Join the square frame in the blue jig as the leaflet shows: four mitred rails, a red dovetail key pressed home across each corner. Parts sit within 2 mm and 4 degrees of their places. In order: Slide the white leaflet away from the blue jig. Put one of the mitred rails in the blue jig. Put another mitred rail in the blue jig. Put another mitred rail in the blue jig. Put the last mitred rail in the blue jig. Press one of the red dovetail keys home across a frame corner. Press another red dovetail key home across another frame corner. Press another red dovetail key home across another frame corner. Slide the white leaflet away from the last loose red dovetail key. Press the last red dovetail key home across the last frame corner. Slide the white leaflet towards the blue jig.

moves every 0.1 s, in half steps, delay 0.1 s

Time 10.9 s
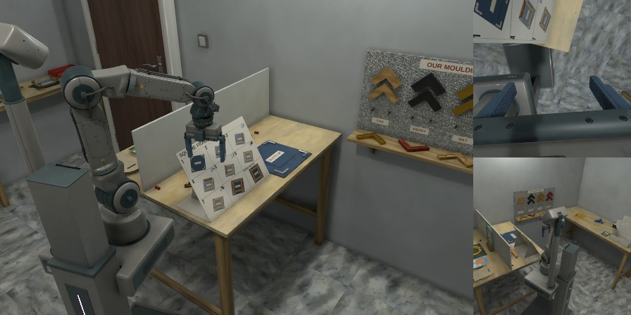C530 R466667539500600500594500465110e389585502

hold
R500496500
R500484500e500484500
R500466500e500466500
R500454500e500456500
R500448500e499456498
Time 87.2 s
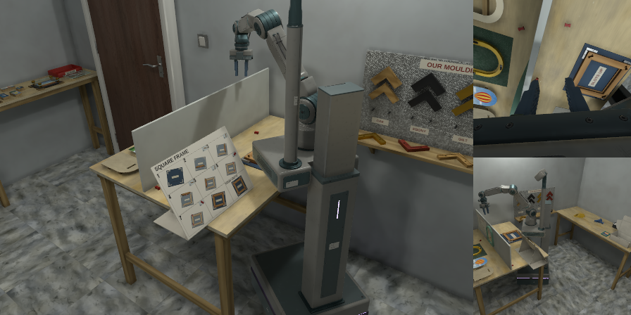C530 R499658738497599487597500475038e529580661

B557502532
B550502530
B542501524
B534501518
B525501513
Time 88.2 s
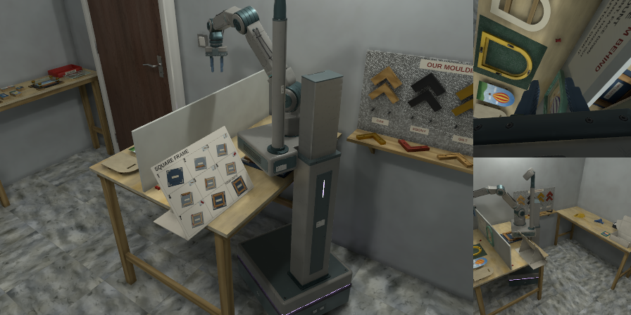C530 R471658758498599486599500488038e508581688

hold
hold
R502504498 B500500500
R502528498
R505556497
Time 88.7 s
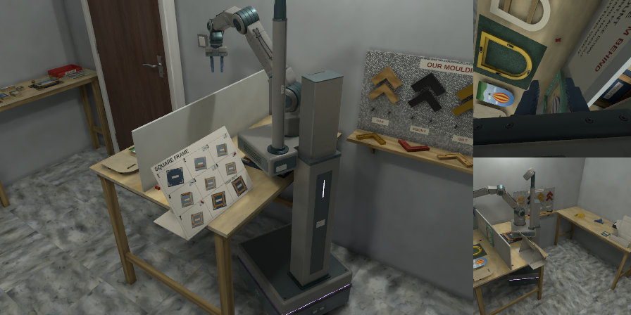C530 R471659758498599487599500488038e508581688

R507588495
R509608493
R511616492
R511616492
R511616494
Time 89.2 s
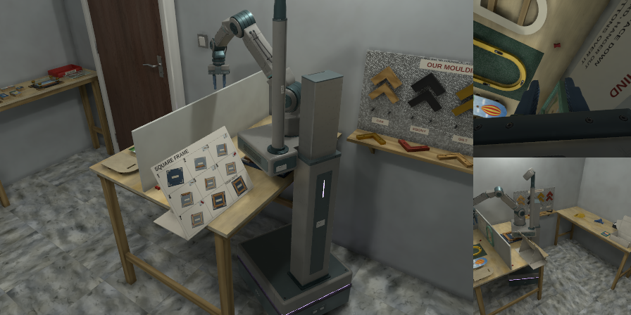C530 R473685756498599486599500488038e504585692

R511618494
R511616492e469546530
R511616492
R509616491
R509612493
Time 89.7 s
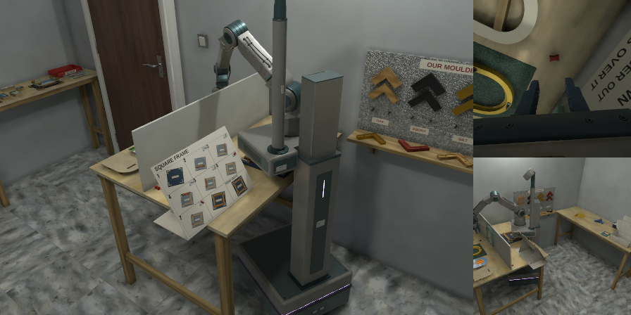C530 R476716754499599486599500488038e496596700

R507592493
R505568495
R503536496
R500512500
hold
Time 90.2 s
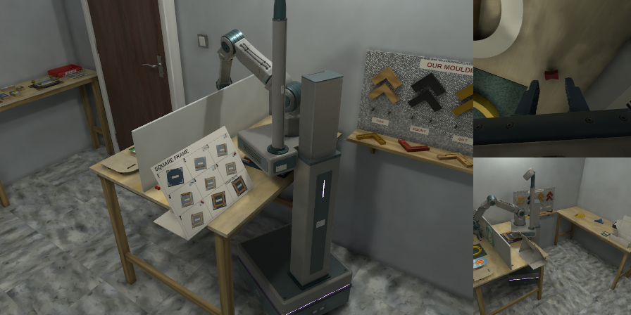C530 R477735753498599486599500488038e493608708

hold
R500512500500498500500
R500524498
R500530498500496500500
R500526498
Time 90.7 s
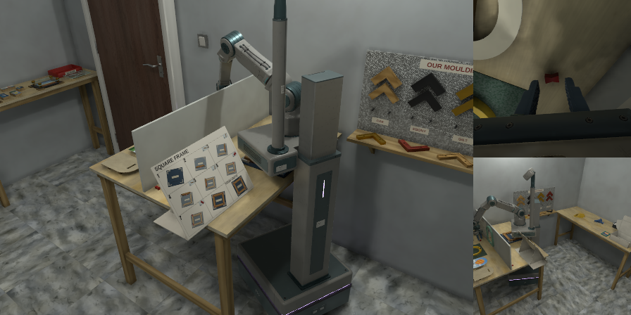C530 R477738753499599486599500489038e492610709

R500516498
hold
hold
R500498500500500500462
hold
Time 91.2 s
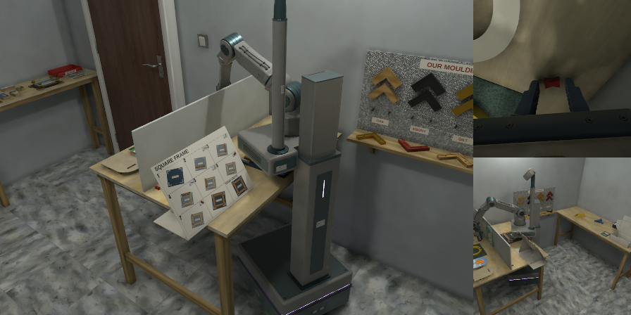C530 R477741752499599486600500490038e492612710

hold
hold
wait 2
R502468502
R499434506
R497402506
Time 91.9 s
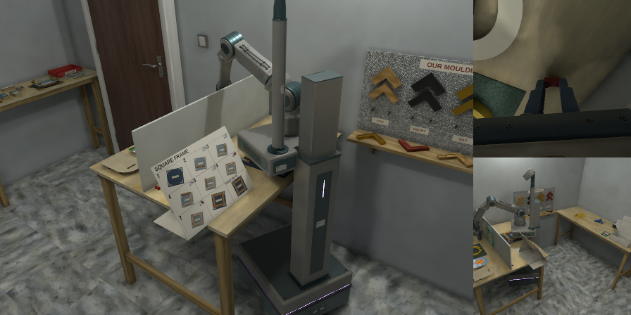C530 R477737753499599487600500490021e492611709

R495384505e516436456
R491374509e519438452
R489374508e522444457
R489376508
R487374508
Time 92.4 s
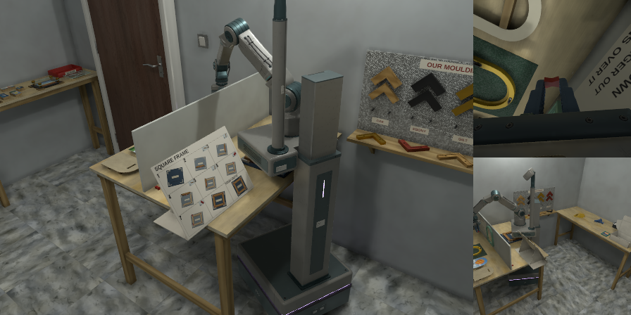C530 R474705755499599487600500490021e498594698

R487374506
R489374506
R489376508
R489380508
R491398507
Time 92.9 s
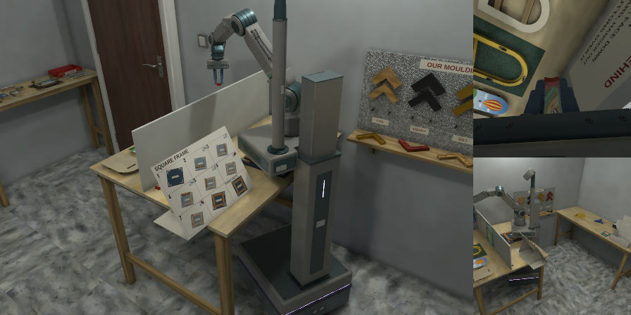C530 R471671757499599487600500490021e505583690

R491422505
R495460503
hold
hold
R500500500
hold
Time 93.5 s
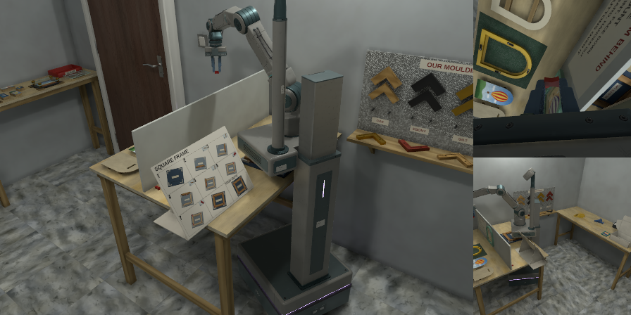C530 R470658758499599486599500490021e508580688

B495500497
B486500492
B476500486
B467501481
B458501476
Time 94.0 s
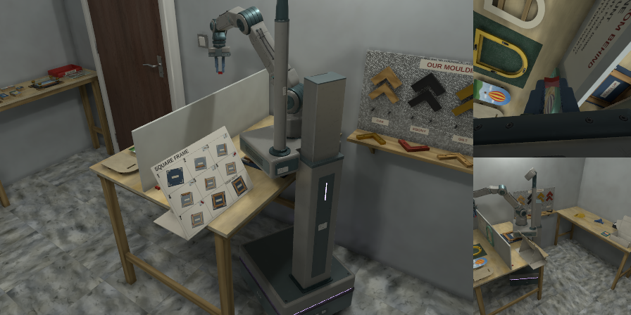C530 R476658754498599486599500487021e512580685

R502500500 B450501472
B444501470
B439502465
B435502461
R502500500 B432503460
